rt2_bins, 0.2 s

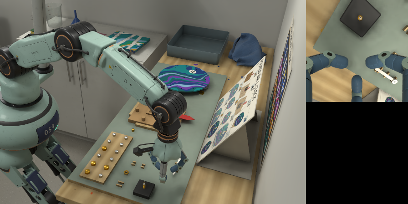R 624 -165 83, 0 -1 -100, -14 99 -1, 31, tips 0 -24 133, 20 11 132, -20 11 132. Base. Camera 815 -820 836, -28 77 -58, 94 35 2

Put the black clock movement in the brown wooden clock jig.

0 128 128 128 128 128 128 200 128 128 128 128 128 128 128 128 128 128 128 128
